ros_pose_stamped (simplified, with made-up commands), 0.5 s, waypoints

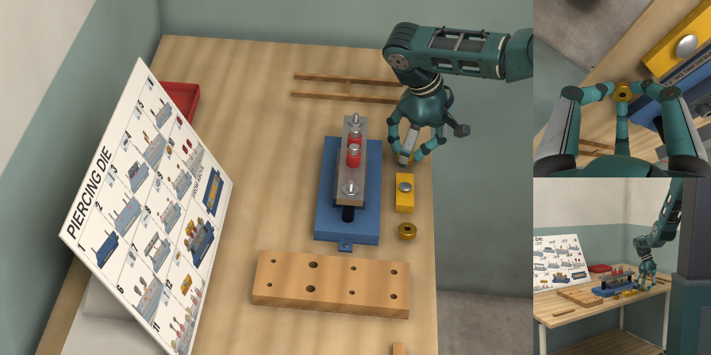R 491 29 821, 13 12 -98, 68 71 18, 26, tips 0 -21 151, 19 11 151, -18 11 151. Base. Camera -71 1180 1849, 46 -60 -66, -79 -62 0
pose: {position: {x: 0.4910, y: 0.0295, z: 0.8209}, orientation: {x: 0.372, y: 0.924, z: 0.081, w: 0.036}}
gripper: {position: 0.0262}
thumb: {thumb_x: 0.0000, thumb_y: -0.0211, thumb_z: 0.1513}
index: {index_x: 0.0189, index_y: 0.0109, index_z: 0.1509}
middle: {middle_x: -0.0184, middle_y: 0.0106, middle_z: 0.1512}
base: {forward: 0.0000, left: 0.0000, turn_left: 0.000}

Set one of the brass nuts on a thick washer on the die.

pose: {position: {x: 0.4913, y: 0.0294, z: 0.8336}, orientation: {x: 0.369, y: 0.925, z: 0.084, w: 0.032}}
gripper: {position: 0.0113}
thumb: {thumb_x: 0.0000, thumb_y: -0.0071, thumb_z: 0.1447}
index: {index_x: 0.0013, index_y: 0.0009, index_z: 0.1412}
middle: {middle_x: 0.0001, middle_y: 0.0002, middle_z: 0.1408}
